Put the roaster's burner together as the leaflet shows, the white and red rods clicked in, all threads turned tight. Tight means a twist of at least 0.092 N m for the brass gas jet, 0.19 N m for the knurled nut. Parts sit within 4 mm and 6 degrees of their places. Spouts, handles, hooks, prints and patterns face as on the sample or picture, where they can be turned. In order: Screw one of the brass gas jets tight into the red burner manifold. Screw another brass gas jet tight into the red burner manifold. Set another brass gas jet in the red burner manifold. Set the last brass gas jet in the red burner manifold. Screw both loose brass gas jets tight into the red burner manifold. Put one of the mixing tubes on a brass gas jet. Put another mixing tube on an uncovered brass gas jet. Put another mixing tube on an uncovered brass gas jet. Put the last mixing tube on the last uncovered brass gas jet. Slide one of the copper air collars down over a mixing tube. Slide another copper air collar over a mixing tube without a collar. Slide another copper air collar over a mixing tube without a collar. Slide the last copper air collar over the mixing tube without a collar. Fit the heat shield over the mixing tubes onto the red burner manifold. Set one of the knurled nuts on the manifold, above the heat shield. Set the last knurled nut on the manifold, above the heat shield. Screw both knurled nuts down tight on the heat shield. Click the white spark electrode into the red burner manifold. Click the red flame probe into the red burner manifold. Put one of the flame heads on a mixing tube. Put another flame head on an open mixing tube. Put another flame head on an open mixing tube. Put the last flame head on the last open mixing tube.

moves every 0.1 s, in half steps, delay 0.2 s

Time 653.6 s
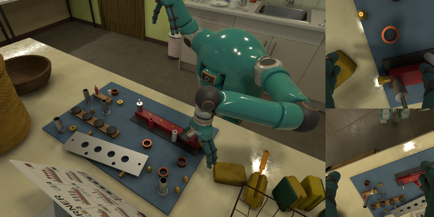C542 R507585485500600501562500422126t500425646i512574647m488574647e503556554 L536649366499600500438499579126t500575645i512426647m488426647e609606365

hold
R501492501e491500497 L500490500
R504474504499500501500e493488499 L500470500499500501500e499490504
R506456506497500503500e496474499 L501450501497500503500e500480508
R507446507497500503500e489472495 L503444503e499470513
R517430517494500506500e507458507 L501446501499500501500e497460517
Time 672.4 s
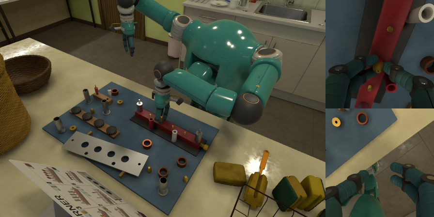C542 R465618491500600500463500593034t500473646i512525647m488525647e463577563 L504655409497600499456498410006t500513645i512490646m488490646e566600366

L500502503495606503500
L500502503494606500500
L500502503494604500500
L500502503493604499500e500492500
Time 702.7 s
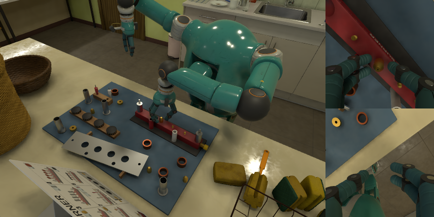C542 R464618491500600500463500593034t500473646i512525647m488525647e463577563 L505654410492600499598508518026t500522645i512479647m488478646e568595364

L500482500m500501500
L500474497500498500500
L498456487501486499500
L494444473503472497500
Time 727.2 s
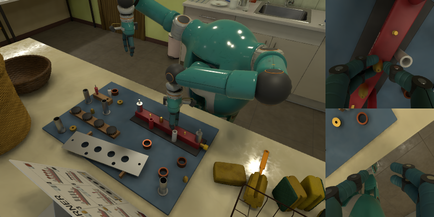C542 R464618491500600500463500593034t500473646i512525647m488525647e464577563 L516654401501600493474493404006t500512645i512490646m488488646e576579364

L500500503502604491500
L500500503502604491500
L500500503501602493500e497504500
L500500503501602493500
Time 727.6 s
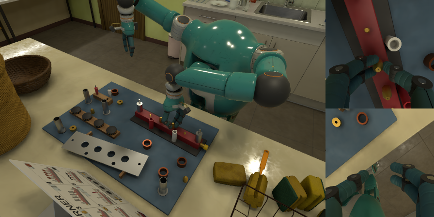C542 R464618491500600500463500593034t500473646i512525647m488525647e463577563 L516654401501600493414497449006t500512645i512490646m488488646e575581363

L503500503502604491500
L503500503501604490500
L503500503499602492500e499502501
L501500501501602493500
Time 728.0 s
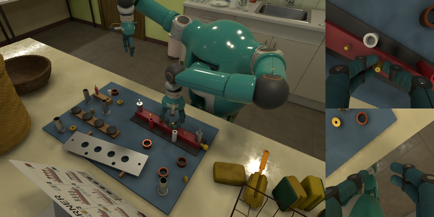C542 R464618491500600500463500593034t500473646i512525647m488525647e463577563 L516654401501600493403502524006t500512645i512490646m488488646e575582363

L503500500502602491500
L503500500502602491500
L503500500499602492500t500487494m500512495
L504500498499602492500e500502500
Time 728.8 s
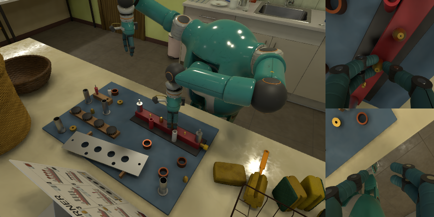C542 R464618491500600500463500593034t500473646i512525647m488525647e464577563 L516654402501600493522507597006t500511645i512490646m488487646e575585363

L500500497501602493500
L500500497501602493500
L498500496501602493500
L498500496501602493500
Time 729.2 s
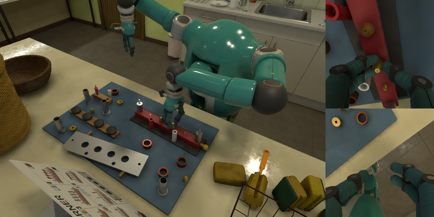C542 R465618491500600500463500593034t500473646i512525647m488525647e463577563 L517655402501600493584503555005t500512645i512491645m488487646e576586362

L497500497501596493500e500500500
L497500497501560496500
hold
hold
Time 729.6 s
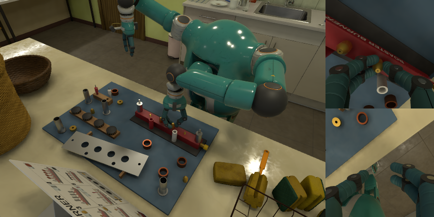C542 R465618491500600500463500593034t500473646i512525647m488525647e464577563 L517655402501600493598497483005t500512645i512491645m488487646e576587362

hold
Lt500493497i500503499m500506498
Lt500501500i500501500m500501500
L497500500t500501500i500498500m500498500
Lt500502500i500497500m500497500
Lt500503500i500495500m500496500
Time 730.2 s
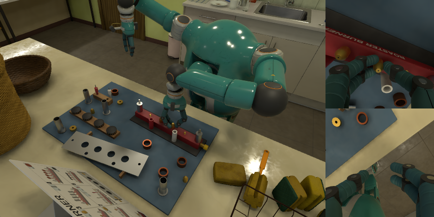C542 R465618491500600500463500593034t500473646i512525647m488525647e464577563 L517654402501600493596497474008t500514645i512491646m488487646e576587362

Lm500496500
Lt500502499i500497500m500499500
Lt500502500i500497501m500499500
Li500497501
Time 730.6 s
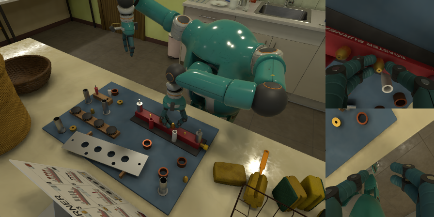C542 R464618491500600500463500593034t500473646i512525647m488525647e464577563 L517655402501600493597497474015t500517646i512486646m488483646e576587362

hold
L500496500499492501500t500501500i500498500
L500488500499478501500
L500486500500452503500i500499500
L500492500499422504500
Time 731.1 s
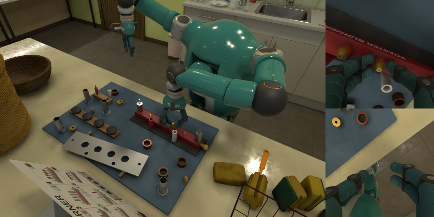C542 R465618491500600500463500593034t500473646i512525647m488525647e464577563 L517654402501600493598498479019t500519645i512483646m488483646e576587362

L500496503499404507500
L500498503498400509500e500488503
L499498501498398509500
L497498500498398509500
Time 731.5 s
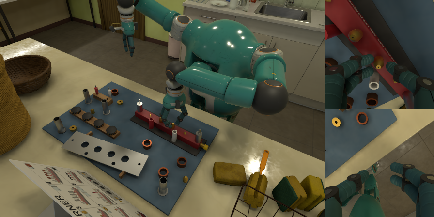C542 R464618491500600500463500593034t500473646i512525647m488525647e464577563 L517652402501600493593501537019t500519645i512483646m488483646e576586362

L499500499499398507500
L499498499499396507500e499488501
L500498500498396509500
L500498500498398509500
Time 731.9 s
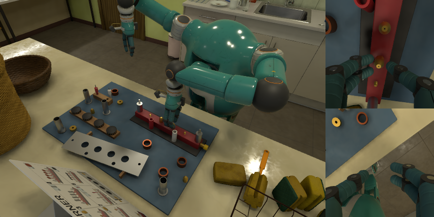C542 R464618491500600500463500593034t500473646i512525647m488525647e464577563 L516652402501600493540506591019t500519645i512483646m488483646e576584362

L499498499498398509500
L499500499499398507500e499490504
L499500499499398507500
L499498499498398509500
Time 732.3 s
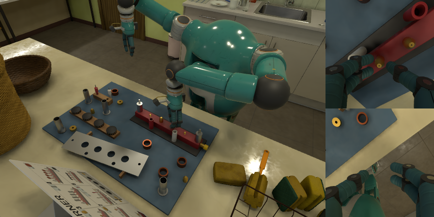C542 R465618491500600500463500593034t500473646i512525647m488525647e463577563 L516652402501600492465507593019t500519645i512483646m488483646e576582363

L500502500498398509500
L500500500498398509500e500488503
L501500499499398507500
L501500499499398507500
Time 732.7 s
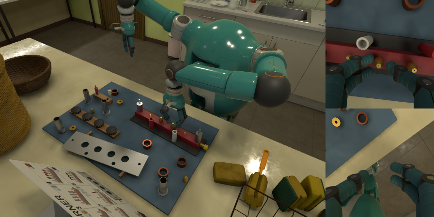C542 R465618491500600500463500593034t500473646i512525647m488525647e464577563 L516652402501600492409504542019t500519645i512483646m488483646e576580363

L501500499499396507500
L501502499498398509500e502486504
L501502499498398509500
L500502500498398509500
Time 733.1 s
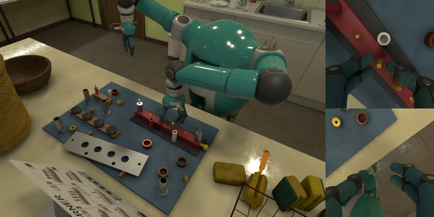C542 R465618491500600500463500593034t500473646i512525647m488525647e464577563 L516652401501600493406499467019t500519645i512483646m488483646e576579364

L501504499499396507500
L501502499499398507500e500488503
L500502500498398509500
L501502501498398509500
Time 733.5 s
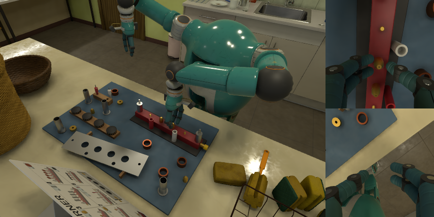C542 R464618491500600500463500593034t500473646i512525647m488525647e464577563 L516652401501600492456494410019t500519645i512483646m488483646e576576365

L501504501499412507500
L500512500500438506500
L500514500500466503500
L500508500500486500500
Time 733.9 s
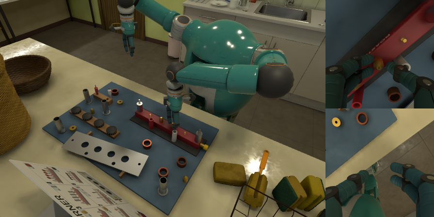C542 R465618491500600500463500593034t500473646i512525647m488525647e463577563 L517653401501600492523492403019t500519645i512483646m488483646e576574365

hold
hold
Lt500496500i500503500m500504500
Lt500495500i500504500
Li500504500m500504500
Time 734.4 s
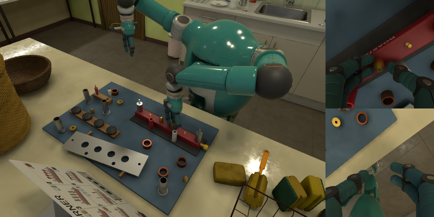C542 R465618491500600500463500593034t500473646i512525647m488525647e463577563 L517655401501600493533493406019t500519645i512483646m488483646e575575365

L501498501t500495500i500504500m500505500
Lt500501500i500504500
L500500500t500495498i500503499m500504499
Lt500483491i500511495m500512494
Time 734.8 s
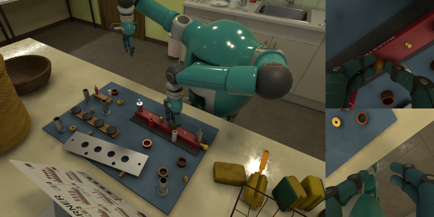C542 R464618491500600500463500593034t500473646i512525647m488525647e463577563 L517654401501600493533493406011t500515646i512487646m488487647e575575365

Lt500475487i500516492m500517491
L500500500500508500500t500478489i500513494
L499498501500546497500t500481491i500510496m500514494e500498500
L499498501501586493500t500483492i500509497
L499498501502604491500t500481491i500510496
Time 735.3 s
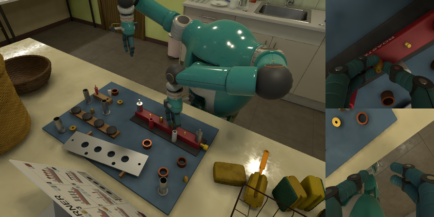C542 R465618491500600500463500593034t500473646i512525647m488525647e463577563 L517655401501600493531493405005t500512644i512491645m488489646e575575365

L499498501502608491500t500479489i500512495m500516493
L499498501502608491500t500477488i500514494m500518492e500506500
L500500503502610491500t500476487i500514493m500519491
L500500503501610493500t500477487
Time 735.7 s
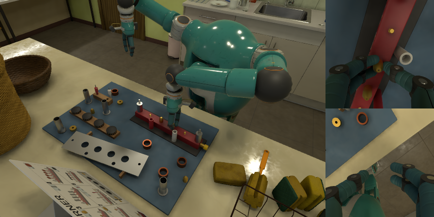C542 R464618491500600500463500593034t500473646i512525647m488525647e463577563 L516655401501600493461494408005t500512645i512491645m488489646e575577364

L500500503501608493500t500478488m500518492
L500498503501608490500i500513494e497504497
L502498504501610490500
L502498504502610491500
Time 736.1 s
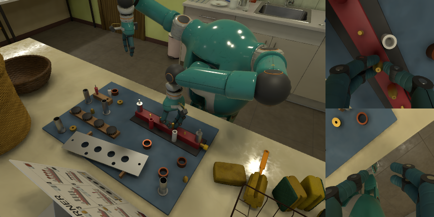C542 R464618491500600500463500593034t500473646i512525647m488525647e464577563 L516655401500600493406498466005t500512644i512492645m488489646e576579364

L503498503502608491500
L503500503502608491500e500504500
L503500503499608492500
L504498501499608492500t500479490
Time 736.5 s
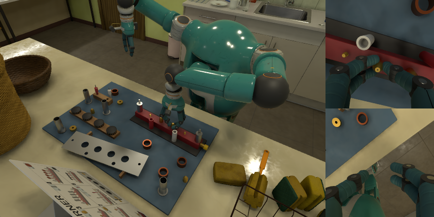C542 R464618491500600500463500593034t500473646i512525647m488525647e463577563 L516655402501600493407503536005t500512644i512491645m488489646e575581363

L504500501502610491500t500480490
L503500500502610491500
L504498498502608491500m500517492e501502499
L501500499501608490500t500482491i500512494m500515493
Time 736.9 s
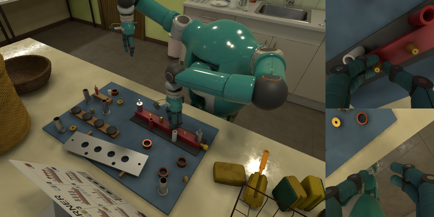C542 R464618491500600500463500593034t500473646i512525647m488525647e464577563 L516655402501600493473507596004t500511644i512491645m488489646e575583363

L501500499500610492500t500481490i500515493m500515493
L499500499501610493500i500517492m500512494
L497498500504602493500i500519491m500509495e504502498
L496498502501564496500t500481491m500506497
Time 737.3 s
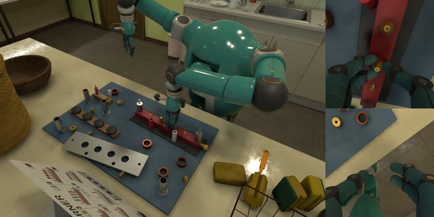C542 R465618491500600500463500593034t500473646i512525647m488525647e463577563 L517655402502600492552506585004t500511644i512488646m488493645e575584362

Li500521490m500502499
L495500503500504500500
hold
Lm500499501
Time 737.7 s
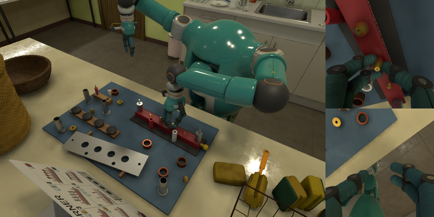C542 R465618491500600500463500593034t500473646i512525647m488525647e464577563 L517655402501600492586503551001t500511644i512486646m488498642e576585362

Lt500486493i500516493
Lt500495498i500506498m500499500
Lt500501500i500499500
L495500503t500502500i500498500m500498500
Lt500503500i500497500m500496501
Lt500503500i500496500m500494501
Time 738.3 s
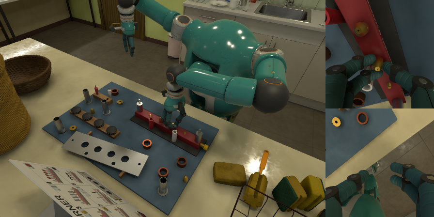C542 R465618491500600500463500593034t500473646i512525647m488525647e464577563 L517655401501600492586503551004t500513645i512485647m488498642e576585362

Lt500507500i500493500m500484503
Li500496500m500480504
Li500498500m500477505
Lt500502501
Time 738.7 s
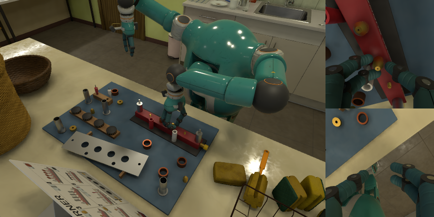C542 R465618491500600500463500593034t500473646i512525647m488525647e464577563 L517655401502600492586503551011t500517645i512481647m488495642e576585362

L500498500m500498501
L501494499m500504500
L500490500
L500484500
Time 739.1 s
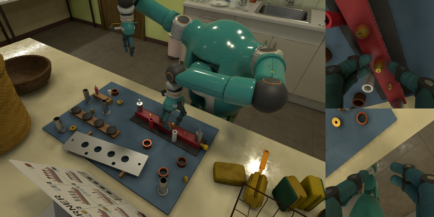C542 R464618491500600500463500593034t500473646i512525647m488525647e464577563 L517654402501600492586503551027t500522646i512479647m488475647e575585362

L500476497500498500500
L501466490501486501500
L503460479501470501500
L507470458500450503500
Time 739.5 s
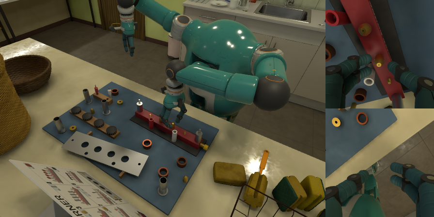C542 R464618491500600500463500593034t500473646i512525647m488525647e464577563 L517650402501600493585503553025t500522646i512479647m488479647e576583363

L509484444502436504500
L510494437502430504500
L512500436502430504500e539494489
L512502436502430504500
